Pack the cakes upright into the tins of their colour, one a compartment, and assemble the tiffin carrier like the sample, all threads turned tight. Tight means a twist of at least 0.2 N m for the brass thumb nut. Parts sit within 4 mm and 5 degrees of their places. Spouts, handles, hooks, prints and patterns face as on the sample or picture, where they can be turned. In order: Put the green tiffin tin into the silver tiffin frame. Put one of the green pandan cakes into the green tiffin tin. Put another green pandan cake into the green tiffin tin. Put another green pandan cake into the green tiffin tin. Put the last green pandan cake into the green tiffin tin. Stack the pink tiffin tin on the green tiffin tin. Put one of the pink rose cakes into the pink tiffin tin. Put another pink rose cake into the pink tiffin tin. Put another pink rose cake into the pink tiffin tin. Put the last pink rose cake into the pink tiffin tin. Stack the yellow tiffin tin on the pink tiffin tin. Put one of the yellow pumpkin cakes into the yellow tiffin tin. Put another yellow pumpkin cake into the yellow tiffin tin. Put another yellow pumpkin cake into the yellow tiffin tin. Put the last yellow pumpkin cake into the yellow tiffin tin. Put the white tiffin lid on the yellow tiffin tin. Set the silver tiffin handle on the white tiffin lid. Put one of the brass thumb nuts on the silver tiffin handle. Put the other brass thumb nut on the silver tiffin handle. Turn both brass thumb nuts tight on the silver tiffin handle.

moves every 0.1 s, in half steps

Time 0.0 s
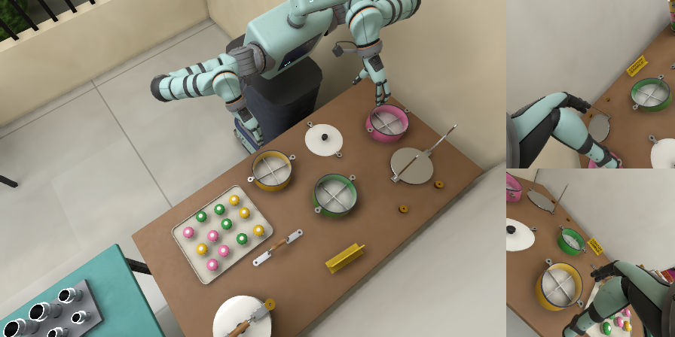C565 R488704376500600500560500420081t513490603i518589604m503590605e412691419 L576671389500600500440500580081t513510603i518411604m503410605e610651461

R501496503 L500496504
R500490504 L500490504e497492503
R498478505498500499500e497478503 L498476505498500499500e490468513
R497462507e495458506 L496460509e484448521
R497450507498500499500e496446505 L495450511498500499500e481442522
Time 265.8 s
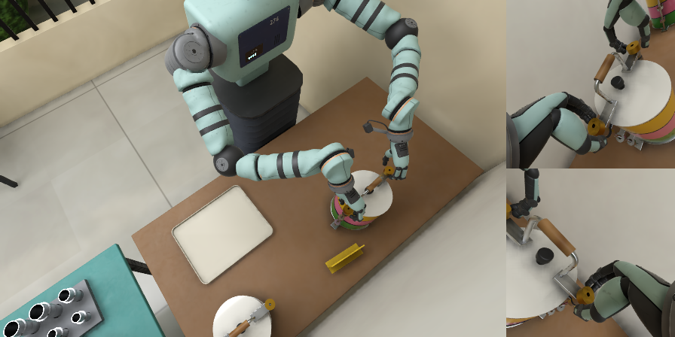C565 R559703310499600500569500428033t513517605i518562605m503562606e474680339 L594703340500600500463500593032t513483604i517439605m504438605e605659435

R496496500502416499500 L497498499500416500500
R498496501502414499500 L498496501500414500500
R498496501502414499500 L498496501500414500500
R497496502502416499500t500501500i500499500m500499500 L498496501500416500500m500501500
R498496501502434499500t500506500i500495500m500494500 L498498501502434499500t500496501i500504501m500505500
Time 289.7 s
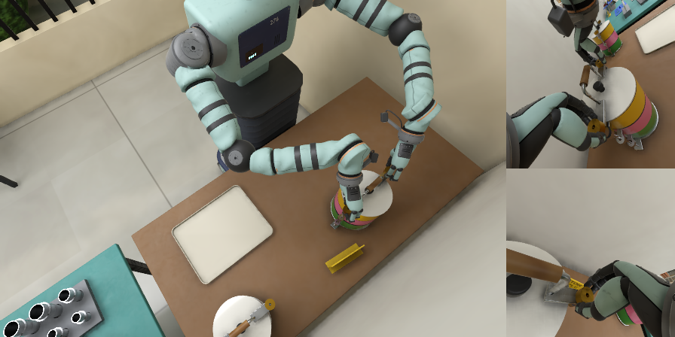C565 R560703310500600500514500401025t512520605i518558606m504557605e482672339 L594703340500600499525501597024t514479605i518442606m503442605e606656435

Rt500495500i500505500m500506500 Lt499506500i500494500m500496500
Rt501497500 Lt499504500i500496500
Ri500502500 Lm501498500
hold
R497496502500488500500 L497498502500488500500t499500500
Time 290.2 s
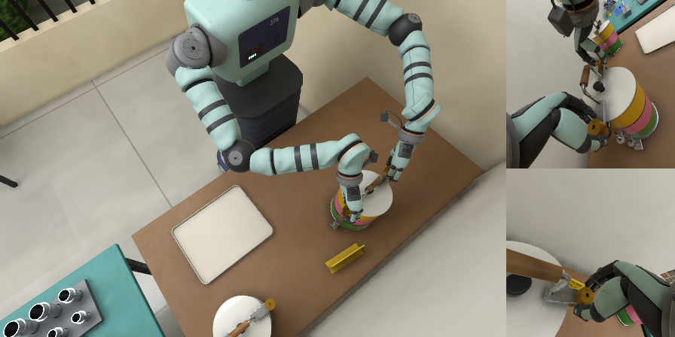C565 R560703310500600500515500401033t513516605i518562606m504562605e482672339 L594703340500600499523501597032t513483605i518438606m504438605e606656435

R497496502500468500500 L498498501500468500500
R497496502502448499500 L497496502500446500500
R497498502502428499500 L497496502500428500500
R494498502500418500500 L496496500500418500500
R496496500500416500500 L496496500500416500500
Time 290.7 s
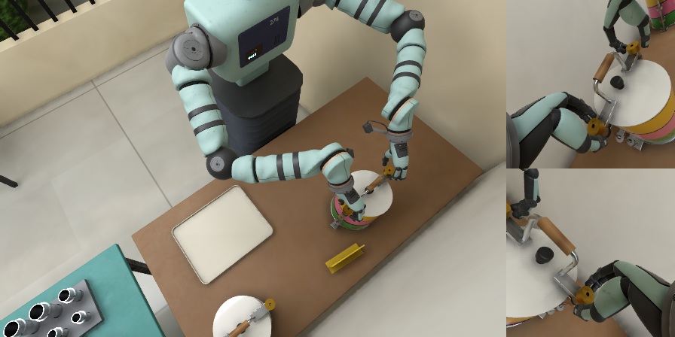C565 R559703310499600500569500428033t513516605i518562606m504562605e471671333 L594703340500600500463500593033t513483605i518438606m504438605e606653434

R498496501502414499500 L497496499500416500500
R498498501502414499500 L500498500500414500500
R497498502502416499500 L498498501500414500500
R496496500502416499500t500502500i500499500m500499500 L498496501500416500500t500499500i500502500
R498496501502434499500t500506500i500494500m500495500 L497496502500434500500t500494500i500507500m500505500
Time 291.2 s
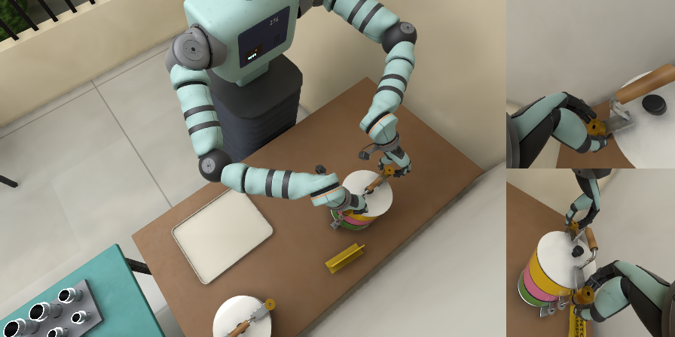C565 R559704310500600500600500499031t513517605i518561606m504561605e466668331 L594703339500600499408500539031t513483605i518439606m504438605e597652421

R499496503499464498500 L498498504500462500500
R499496503499486498500t500505500i500494500m500495500 L499498503502484499500t500495499i500507499m500505500
R500496504500496500500t500505500i500499500m500495500 Lt500495500i500502499m500505500
R498496504m500495500 Lt500501500m500505500
Rt500503499i500495499m500499499 Lt500500499i499502500m499500500
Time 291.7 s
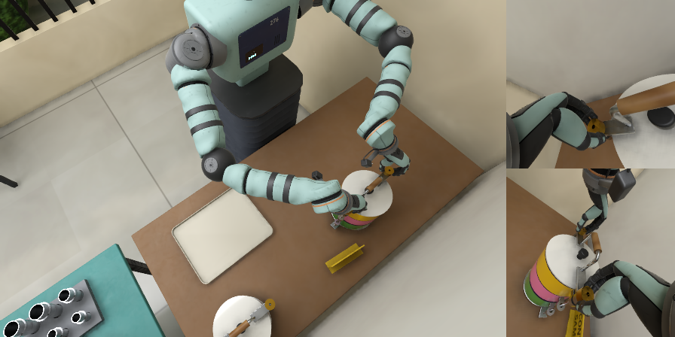C565 R559703310500600500599500510022t513523605i518558606m504556606e468668331 L594703339501600500404501528022t513479605i518443605m504444606e594651418

R498496504500512500500t501507498i500491498m500498499 L498496504498512501500t500494498i499506499m500501499
R499496503500530500500t501510497i499490497m500496498 L496496505498530501500t501488497i499510498m500503499
R499496503498552501500t501511497 L498496504500552500500t501485496i499512496m501505498e530500536
R498496504498572501500t501510497i499492498 L498496504500572500500
R498496501500582500500t501511497 L499498506500582500500t501487496
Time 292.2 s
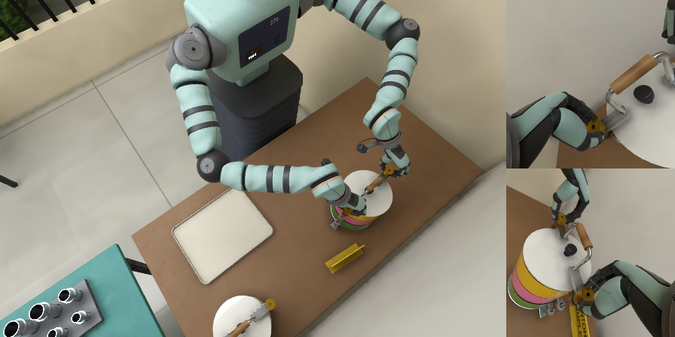C565 R559704310499600500594501465020t513523604i518556606m503556605e465668331 L594703339500600500426500568020t513476604i517444605m504444605e600652425

R498496501502586499500t502512497i500490498 L499496506500586500500
R498496501500586500500t502514496i500489497m500496498 L498496504500586500500
R498496501500584500500i499489497m500495498 L499498503500584500500t500488497
R498496501499586498500t501512497i499491498m500496499 L499496503500584500500
R498496501499586498500t501510497i499493498m500498499 L499496503500584500500
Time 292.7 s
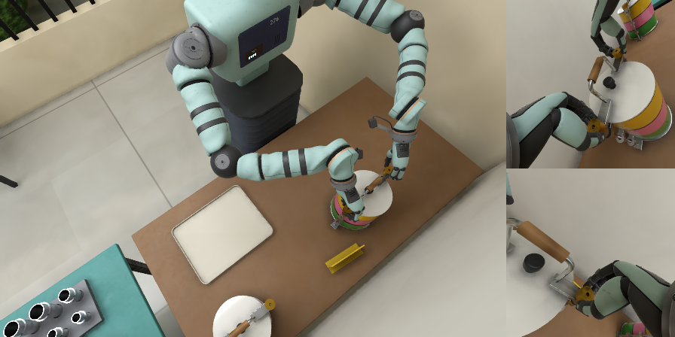C565 R559704310500600500538500408020t513523604i518555606m503555605e474669334 L594703340501600500499500600019t513476604i517444605m504444605e607653435

R498496501498566501500 L498496501498566501500
R497496499498536501500 L498496501499536503500i500511497m500504499
R497496499500514500500t501505499i499497499m500499500 L498496501501516502500t500494499i500505499m500501500
R496496500500504500500t501500500i500501500m500500501 Lt499500500i500499500m500499500
Rt500499500i500502500m500501500 Lt500501500
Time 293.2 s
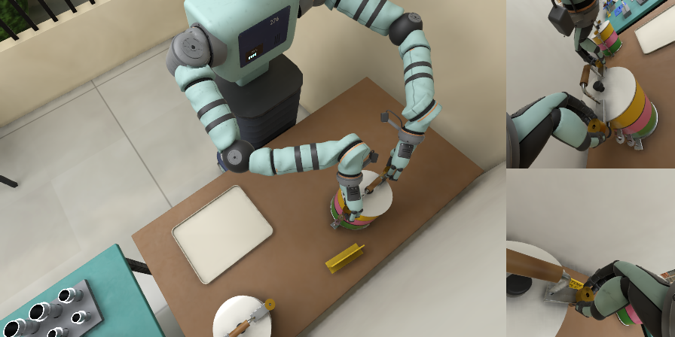C565 R559703310500600500514500401023t513521605i518556606m503556605e481670338 L594703340500600500525500597022t513478604i517443606m504444605e606655435

Rt500499500i500502500m500502500 Lt500501500i500498500m500498500
Rt500498500i500502500m500503500 Lt500502500i500498500m500497500
Rt500497500i500503500m500504500 Lt500503500i500497500m500496500
Rt500495500i500505500m500504500 Lt500504500i500497500
Rt500497500m500503500 Li500497500m500498500
Rt500499500m500502500
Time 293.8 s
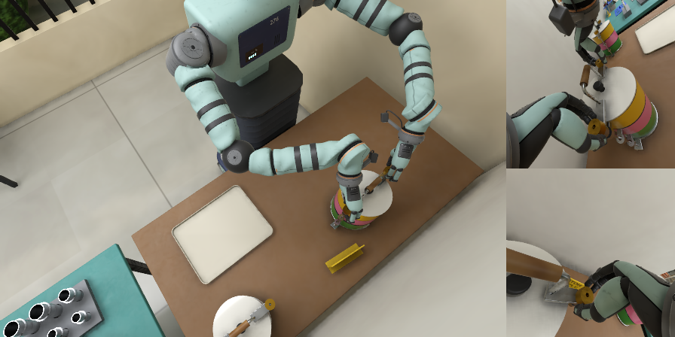C565 R559704310500600500514500401032t513516605i518562606m503561605e481670338 L594703340500600500525500597030t513482604i518439606m504439605e606655435

Lt499501500m500499500
R498496501500488500500i499500500 L497496502500488500500
R498496501500470500500 L497496502500468500500
R497496502500448500500 L497496502500448500500
R495498503502428499500 L497496502500428500500
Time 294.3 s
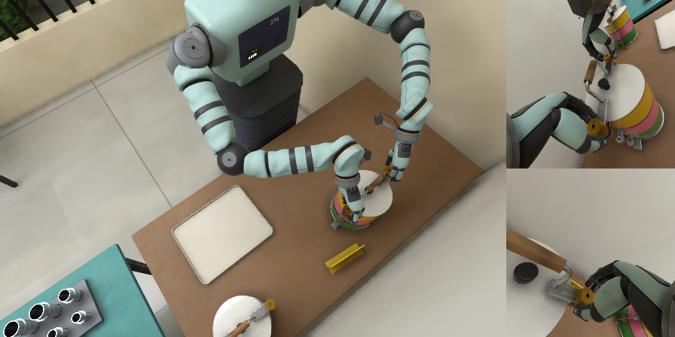C565 R560703310499600500536500407033t513517605i517562606m503562605e476669335 L594703340500600500502500600032t513483604i518438606m504439605e607653436

R495498503502418499500 L496496500500418500500
R496496500502416499500 L496496498500416500500
R497496499502416499500 L499496498499414498500
R498496501502414499500 L498498501500414500500
R497498502502414499500 L498498501500414500500
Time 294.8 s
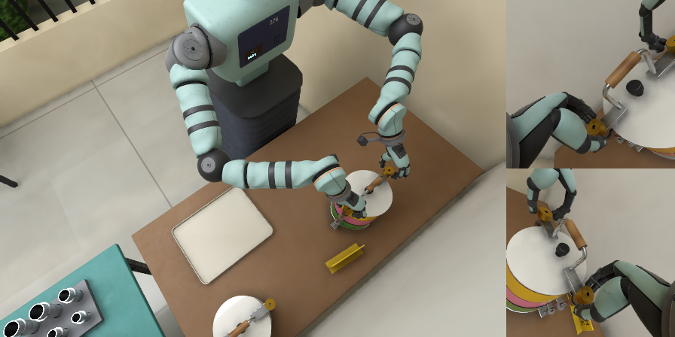C565 R559704310499600500592501462033t513517605i517562606m503562605e465668331 L594703340500600500429500571032t512483604i518438606m504438605e602651427

R498496501501416497500t500501500i500498500 L498498501500414500500t500499500i500501500
R498496501501436497500t500505500i500494500m500495500 L497496502500434500500t500495500i500506500m500505500e459490450
R499496503500464500500t500505500 L497496502502464499500
R498496504500484500500t500505500i500494500m500495500 L498496504502484499500t500495500i500506500m500505500
Rt500504500i500499500m500495500 Lt500496500i500506500m500505500
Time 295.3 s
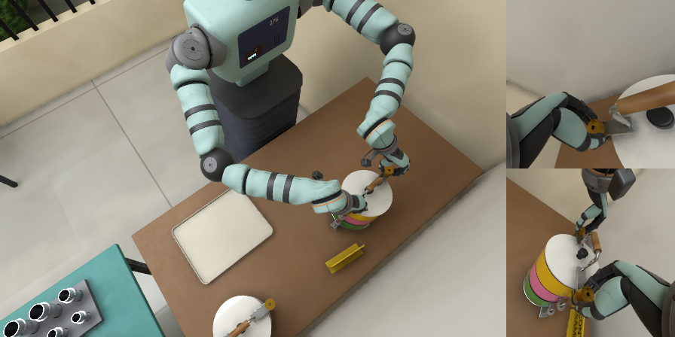C565 R559704310500600500599500510024t513521605i517558606m503557605e468667331 L594703339500600500404500528023t513478604i518443606m504442605e594649417

Rt500504500m500497500 Lt500496500i500501500m500500499
Rt500501500i500496499m500499500 Lt500497499i500504498m500501499
R497496502498512501500t500506498i500492498m501498499 L498498504500512500500t501492498i500508498m500503499
R499498503498530501500t501511497i500488497m501495498 L499498503500532500500t501487496i499512497m500506499
R498498501500554500500t501514495i500487496m500494497 L498496504500554500500t501486496i499512497
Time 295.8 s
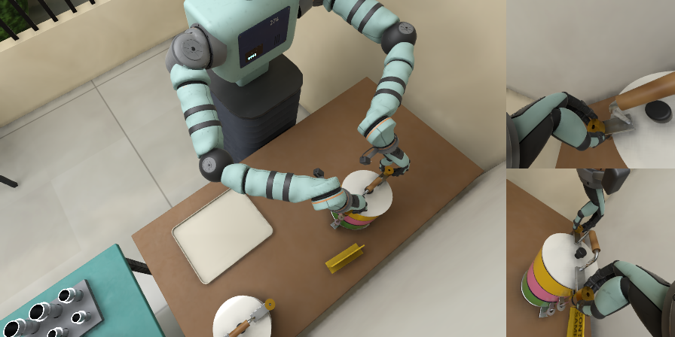C565 R559704310500600500600500500020t513524604i518556606m504556606e467667330 L594703339500600500408500539020t513477604i518444606m503444605e596650420

R498496501500572500500t501513496i499489497 L498496504500572500500t501486496
R498496501500582500500 L498498504500582500500t500486496i500512496
R498496501500586500500e519508507 L499498506500584500500
R498496501498586501500 L498496504501584502500
R498496501498586501500 L499496503501586502500
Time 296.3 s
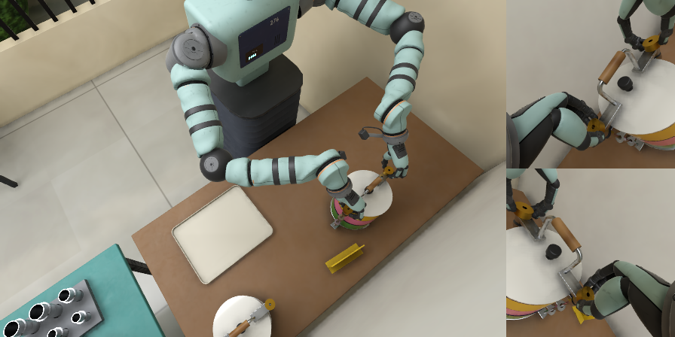C565 R559704310499600500572501430019t513524604i518556606m503556605e468668331 L594703340500600501459500591019t513476604i519444606m503444605e605652432

R497496499499584498500t501511497i499490497m501496499 L499498503498586501500
R497496499499584498500t500509498i499492498m501497499 L499496503498584501500
R497496499498566501500 L501496502498566501500
R496496500498536501500 L500496500498536501500
R496496500500516500500i500493498 L498496501500516500500
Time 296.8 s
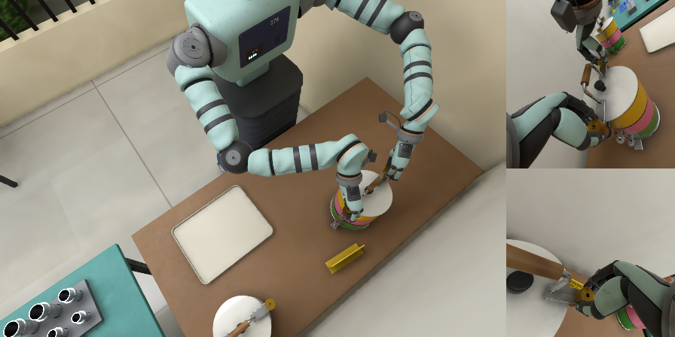C565 R560704310500600500516500401020t513523604i518555606m504555605e481669337 L594703340500600499522501597019t514476604i519445605m503445605e607654435

Rt501511497
Rt501512497i500492498m500497499
Rt501514496i499491497m500496499 Lt499488496i498510497
Rt501515496 Lt499491498i499509498m501503499
R497496502e504514510 Lt499490497
Re510538527 Lt499488497i499511497
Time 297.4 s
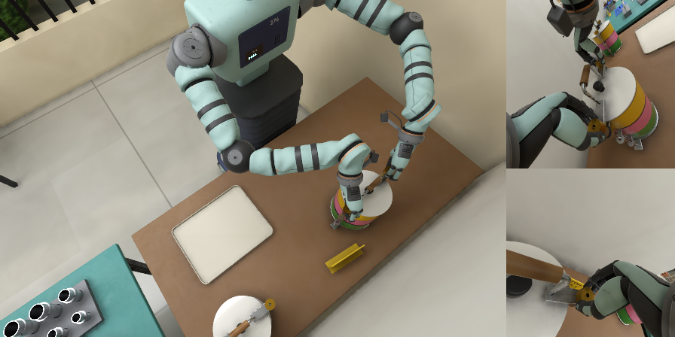C565 R560704310500600500513500401019t513523604i518555605m504555605e482670338 L594703340500600500525500597020t514477604i518444606m504445605e606655435

Re516550540 Lt499487496m500504498
Rt501512497i499492498m500497499e519550545 Lt499486496i499512496
Rt501514496i499491498m500496499e523544547
Ri499490497e526536548
Re517522534
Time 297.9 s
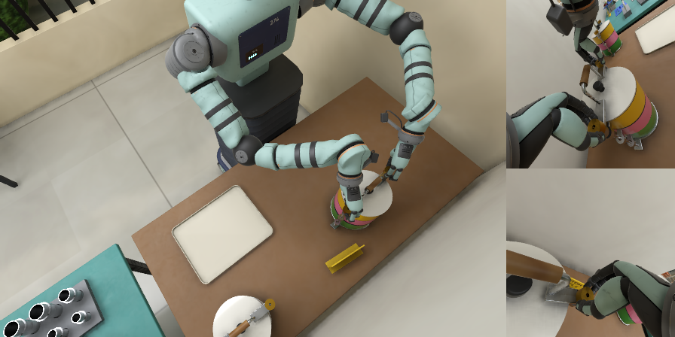C565 R560703310500600501514501401019t513523604i518555606m504555605e487683351 L594703340500600500525500597019t513477604i518445606m504445605e606655435

R497498502m500496498
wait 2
Rt500507498i500495499m500498500 Lt500493498i499506498m500502499
Rt499500500i500499500m500500501 Lt501500500i500500501m500501500
Rt500499500i500501500m500501500 Lt500501500i500499500m500499500
Rt500498500i500502500m500502500 Lt500502500i500499500m500498500
Rt500498500i500502500m500502500 Lt499502500i500498499m500498500
Rt500497500i500502500m500503500 Lt500503500i500498500m500497500
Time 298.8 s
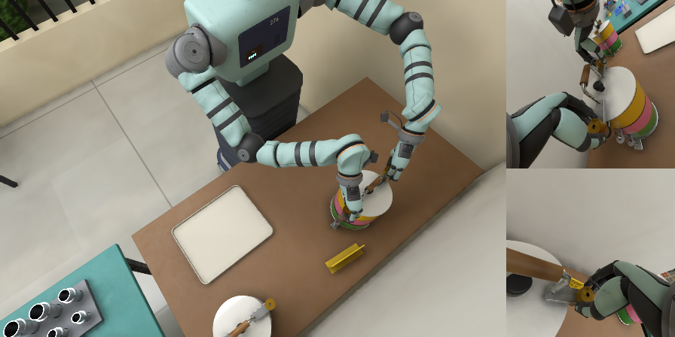C565 R559704310500600500514500401025t513520605i518558606m503557605e488684352 L594703340500600500525500597025t513479604i518442606m503442605e606655435

Rt500496500i499505500m500505500 Lt500504500i500495500m500496500
R498496501 Lt500503500i500496500
hold
Rt499499500i500501500 Lm500499500
R497496502499490498500 L497496502500490500500
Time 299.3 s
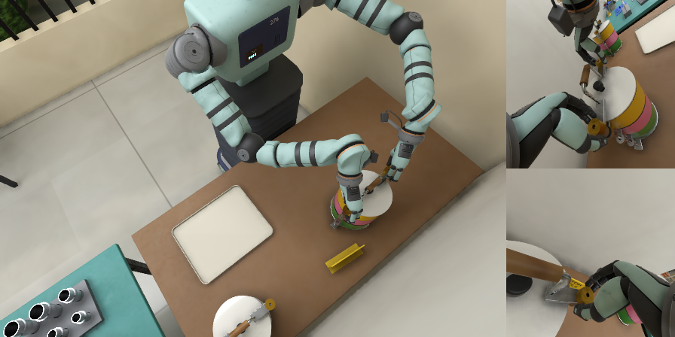C565 R560704310500600500515500401033t513517605i517562606m503562605e488684352 L594703340500600500524500597032t513482604i518438606m503439605e606655435

R496496500499470498500e471498473 L497496502500470500500i500501500
R496496500500448500500 L497496502500450500500
R496496500500430500500 L496496500500430500500
R497496502500418500500 L496498500500418500500
R497496502502414499500 L497496499500416500500
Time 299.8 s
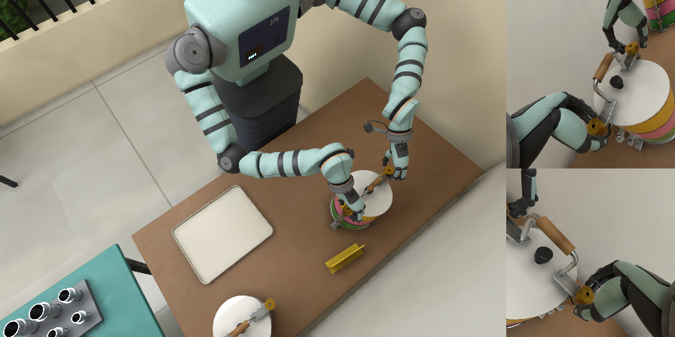C565 R559704310499600499568500427033t513517605i517562606m503562605e476684344 L594703340500600500465500594031t513483604i518439606m503438605e607651434

R497496502502414499500 L497496499500416500500
R496496500502414499500 L497498499500414500500
R498496501502416499500 L498498501500414500500e460492445
R498496501500416500500 L498496501500414500500
R498494501502432499500t500506500i500493500m500495500 L498496501502430499500t500495500i500506500m500505500
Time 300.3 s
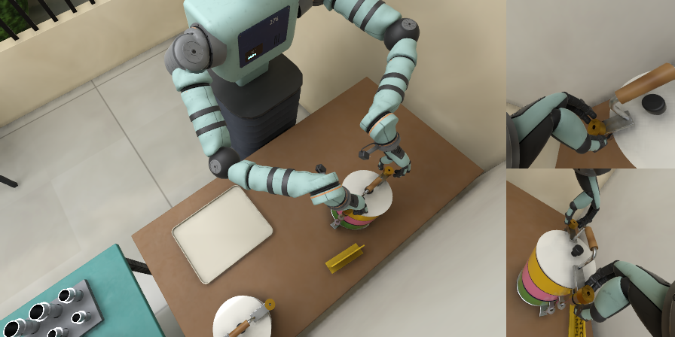C565 R559704310499600499600501498032t512517605i517562606m503562605e471678337 L594703339500600499408500540031t513483604i518439606m503439605e598649421

R498494501502460499500 L498498504502460499500
R499496503499482498500i500492500m500495500 L498498504500484500500i500506500m500505500
Rt500505500i500498499m500494500 Lt500496500i500504500m500505500
Rt500504500m500494500 Lt500501500i499502499m500501500
Rt500502499i500493498m500499499 Lt500495498i499505498m500501499
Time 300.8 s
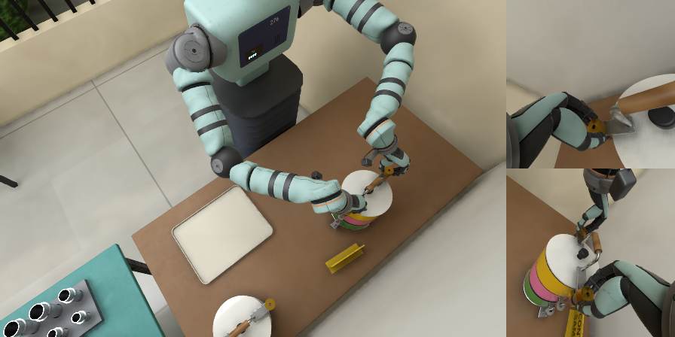C565 R559704310500600499599500511022t512523605i518558606m503556606e472676337 L594703339500600499404500528022t513479605i518443606m503444606e594649417

R497496502500510500500t501507498i500489498m500498498 L497496502500510500500t500489497i499509497m500502498
R497496502500530500500t501512496i500486497m501496497 L498496504500528500500t501485496i499512497m500504498
R497496502500552500500t502514496i499486497m501494498 L498496504500550500500t501487497
R497496502500570500500 L498496504500570500500
R498496501500582500500i498487496 L498496504500582500500e538504549
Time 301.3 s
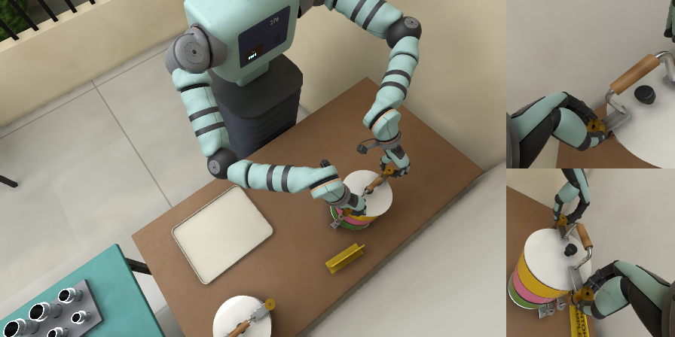C565 R559704310500600500594500467019t513524604i519556606m504556605e469679338 L594703339500600500425500567019t514476604i517444606m503444605e600650424

R498496501500586500500 L498496504500586500500
R498498501500586500500e532518525 L498496504500586500500t500488496
R498498501497586499500 L498496504500586500500
R498496501497584499500 L500496504498584501500
R498496501500584500500 L499496503498584501500
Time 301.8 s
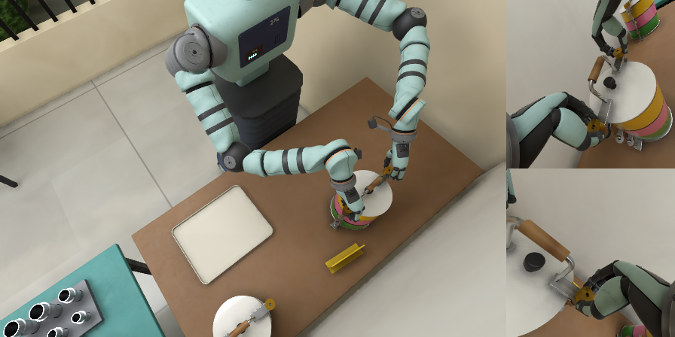C565 R559704310500600500540500408019t513523604i518555606m504554605e478683344 L594703340500600500498500600019t514476604i517444606m503444605e607651435

R497496502500568500500 L499496503500568500500
R497496502498540501500e530490514 L500496500498540501500t498489497
R496496500498518501500t501508498i500494498m500498499 L498496501498518501500t499494499i500506499m500502500
R496496500t501500500i501500500m500499500 Lt500499500i500499500m500499500
Rt500499500i500501500m500501500 Lt500501500i500499500m500499500
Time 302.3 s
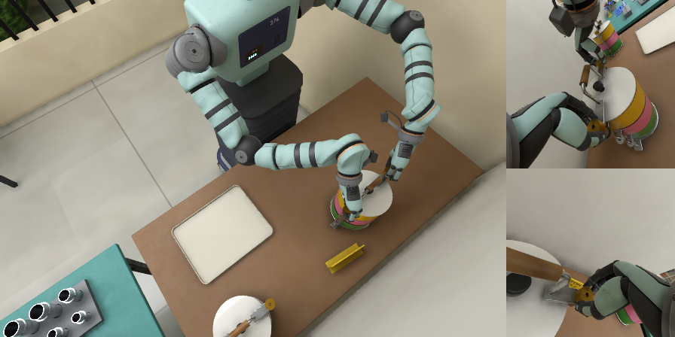C565 R559704310499600499514499401022t514521605i519556606m504555605e486683349 L594703340500600499524501597022t515477604i518443606m503443605e607653435

Rt500499500i499502500m500502500 L498496501t500501500i500498500m500498500
Rt500498500i499502500m500503500 Lt500502500i500498500m500498500
Rt500498500i500503500m500503500 Lt500503500i500497500m500497500
Rt499495500i500506500m500505500 Lt500504500i500496500
Rt499497500i500504500 Lt499503500i500496500m500498500
Rm500503500 Lt499502500i500498499
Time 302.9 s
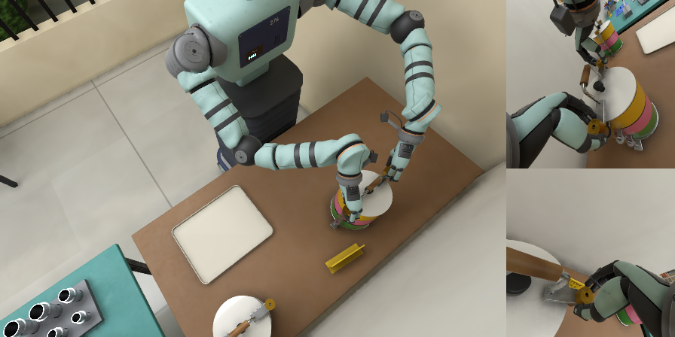C565 R559704309499600499514499401032t513517605i518562606m504561605e486683349 L594703340499600499524501597030t514481604i518438606m503439605e607653435

Lt499502500m501499500
R498496501501490497500 L497496502502490499500
R498496501502470499500 L498496501502472499500t499501500
R496498500500450500500 L498498501500450500500
R497498502500430500500 L497496502500430500500
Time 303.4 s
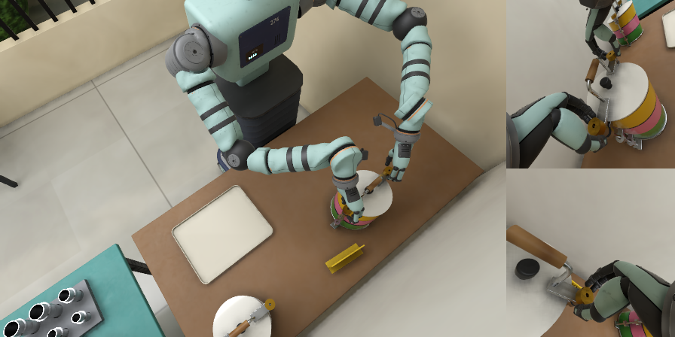C565 R559704310500600499542500409033t513517605i518562606m504562605e481683346 L594703340500600500496500600032t513483604i518438605m504439605e607651435

R497496502500418500500 L494496502500418500500
R496496500502416499500 L496496500500416500500
R496498500502414499500 L497496499500416500500
R497498502502414499500 L499498498500414500500
R498496501502416499500 L498498501500414500500
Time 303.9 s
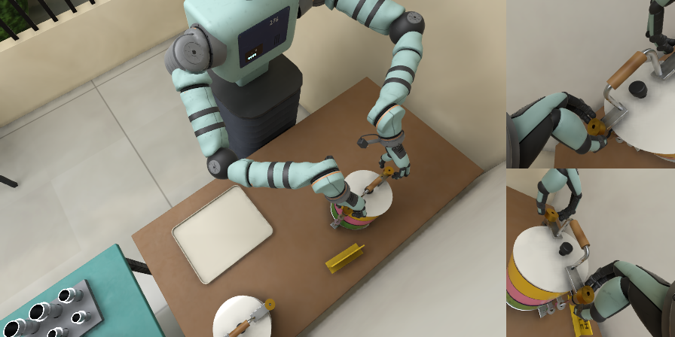C565 R559704310499600499595500468033t513517605i518562606m504562605e469679338 L594703339499600499425500566032t513483604i518438605m504439605e603648427

R498494501502416499500 L497496502502414499500
R498494501500432500500t500506500i500493499m500495500 L497496502502430499500t500496500i500504500m500505500
R498496501499460498500 L497498502502460499500
R498496504500482500500t500506500i500493500m500495500 L498498504500484500500t500496500i500504500m500505500
R498496504t500505500i500499500m500495500 Lt500497500i500504500m500505500
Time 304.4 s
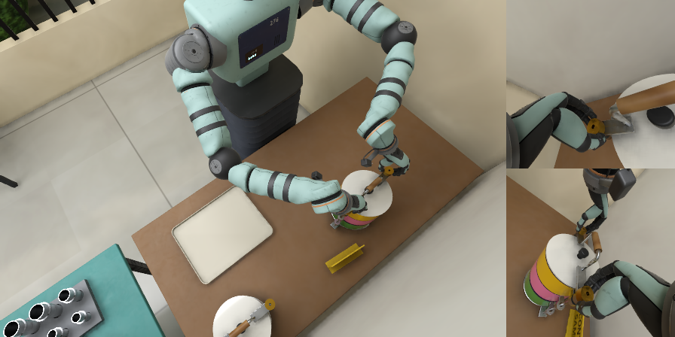C565 R559704310500600500599500511023t513522605i518558606m504557605e472675336 L594703339500600499404500528024t513479604i518442605m504443605e595648417

R498496504500500500500t500504500m500499500 Lt500497500i500504500m500499500
Rt500502499i499495499 Lt500497500i500499500m500499500
R497496502500512500500t501507498i499491498m500498499 L497496502500510500500t500499500i500501500m500502499
R498498501500530500500t501510497i499489497m500495498 L498496504500528500500t500495499i500505499m500505499
R498498501500550500500 L498496504500550500500t500492498i500508498m500506499e527500531
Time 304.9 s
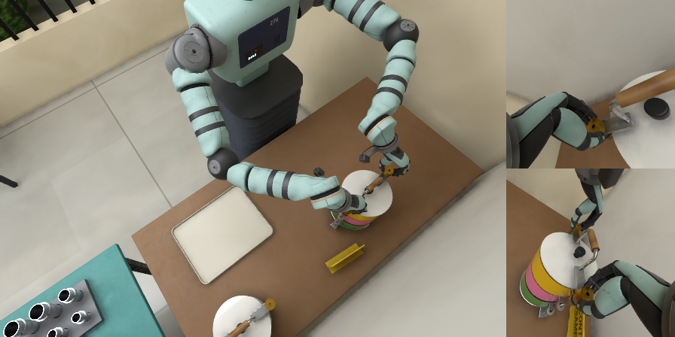C565 R559704310500600500600500495020t512524604i518557606m503556605e470676336 L594703339500600500410500543020t514476604i518443605m503444605e596648419

R497496502500570500500t501511496i500489497 L498498504500570500500t500492498
R498496504500582500500t502513496i500489497 L498498504500580500500t500491497m500505498
R499496503499584498500i499488497 L498496504500584500500t500489497i499507498
R501496502499584498500m500497499 L499496503500586500500t500488497i499508498m500506498
R501496502500586500500t503513496 L499498503498586501500
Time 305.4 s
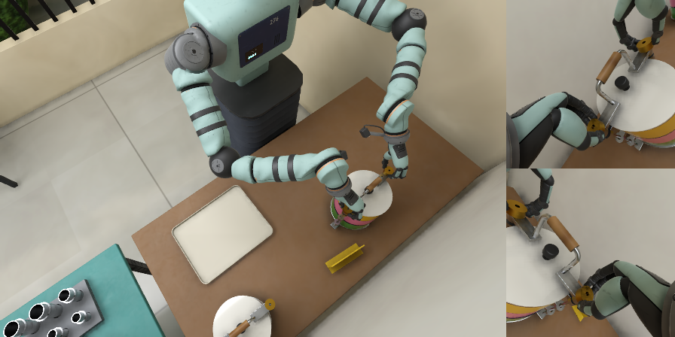C565 R559704310500600500567500426018t511524604i518556605m503554604e471679338 L594703340500600501466500594018t514475604i518444605m503444605e605649432

R500496500500586500500t504512497i499490498m500498500 L499498503498586501500m501506498
R500496500498584501500t504514496i499489497m500498499 L499496503500584500500
R498498501498568501500i499490497 L501496502498568501500
R498498501500540500500 L500496500498540501500
R498496501500516500500m500499500 L498496501500516500500
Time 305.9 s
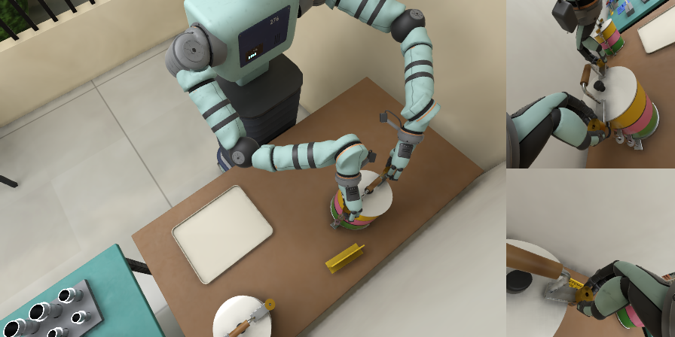C565 R559704310500600499515499401018t511523604i518555606m503553604e484681347 L594703340500600499524501597018t515476604i518444605m503445605e607652435

hold
L498496501500502500500t498488496
L498496501
hold
Le497510495
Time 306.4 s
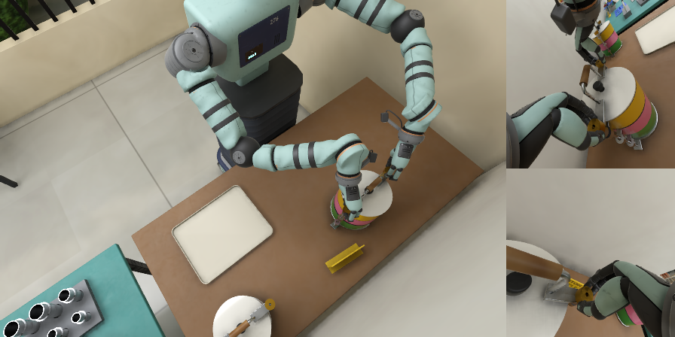C565 R559704310500600499514499401018t511523604i517555606m503554605e485681347 L594703340500600500525501597019t514476604i518445605m503445605e607653435

Le492534498
Le485556498
R498498501500502500500 Le478562495
Rt505515496 Le471560492
Le467558490
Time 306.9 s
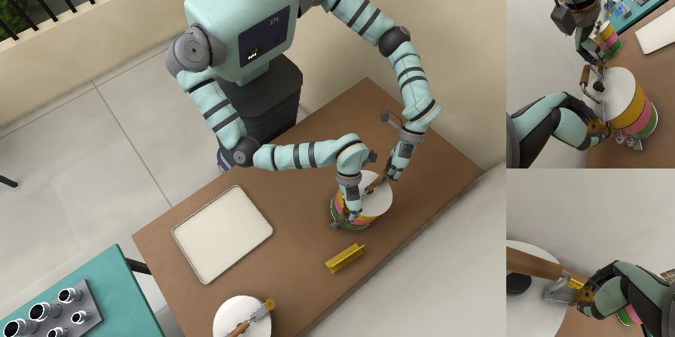C565 R559704310500600499514499401018t511523604i517555606m503553605e485681347 L594703340499600500525501597019t514476604i518445605m503445605e602666435

Le463554486
Le471540488
hold
Lt497488496
hold
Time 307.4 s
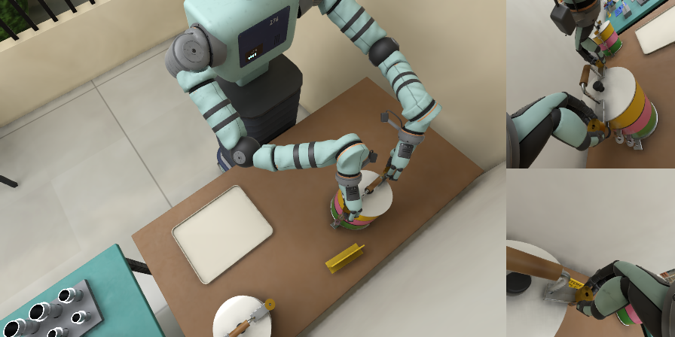C565 R559704310500600499514499401018t512523604i517555606m503553604e485681347 L594703340499600500525501597019t513476604i518445605m503445605e597675433

hold
Rt502509498i500495499m501500500 Lt499493498i500504499m500503499
Rt500501500i500499500m501500500 Lt501499500i500501500m500501500
Rt500499500i500501500m500501500 Lt501501500i500499500m500499500
Rt500498500i500501500m499502500 Lt500501500i500498500m500498500
Rt500498500i500502500m499503500 Lt500502500i500498500m500498500
R498496501t501498500i500503500m500503500 Lt500502500i500497500m500497500
Rt501496500i500505500m500506501 Lt499505500i500496500m500496500
